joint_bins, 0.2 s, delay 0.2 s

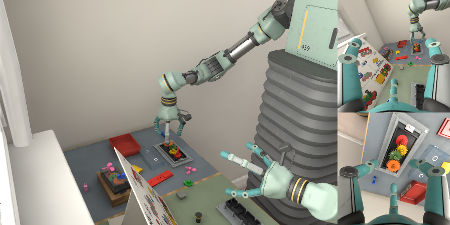R joints 34 30 -36 85 84 -121 67, 501 -273 75, 0 0 -100, 100 5 0, 77, tips 0 -47 147, 40 23 146, -41 23 147. L joints 37 58 -74 97 1 35 136, 483 156 232, 44 -90 -7, -87 -44 23, 142, tips 0 82 147, 71 -41 147, -71 -41 147. Torso joints 447. Base. Camera 895 666 723, -34 -81 -47, -92 38 1

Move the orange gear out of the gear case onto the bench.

127 127 128 124 123 134 123 98 128 128 128 128 128 128 128 128 128 128 128 128 128 128 128 128 255 128 128 128 128 128 128 128 128 128 128 128 128 128
